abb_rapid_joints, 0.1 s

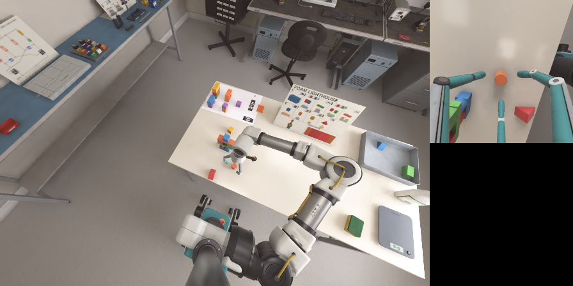R joints 111 24 -110 109 -81 73 104, 429 9 65, 0 0 -100, -92 39 0, 80, tips 0 -46 199, 40 23 200, -40 23 199. Torso joints 267. Camera 130 18 988, 38 16 -91, 38 -93 0
MoveAbsJ [111.1,24.1,-109.7,108.8,-81.2,73.2,103.8], vmax, fine, tool0;
g_MoveTo 80.0;
Set_thumb [0.0,-46.2,199.1];
Set_index [40.5,23.2,199.7];
Set_middle [-40.2,22.9,199.3];
Set_torso [266.6];

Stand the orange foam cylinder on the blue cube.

MoveAbsJ [110.3,23.9,-110.3,108.6,-82.1,72.5,104.0], vmax, fine, tool0;
g_MoveTo 76.5;
Set_thumb [0.0,-43.2,199.1];
Set_index [37.5,21.2,199.7];
Set_middle [-37.2,21.9,199.3];
